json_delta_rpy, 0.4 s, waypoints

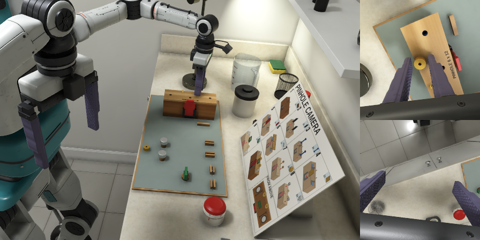R 312 -195 332, 0 0 -100, 29 96 0, 128. L 481 451 105, 0 0 -100, -5 -100 0, 30. Base. Camera 612 -649 789, -14 79 -60, 97 23 8

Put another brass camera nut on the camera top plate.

{"right": {"position": {"x": 0.0, "y": 0.2, "z": -0.1}}, "left": {"position": {"x": -10.0, "y": -23.3, "z": 33.4}, "rotation": {"roll": 0.0, "pitch": 0.0, "yaw": 4.0}}, "base": {"forward": -0.1, "left": 0.0, "turn_left": 0.0}}
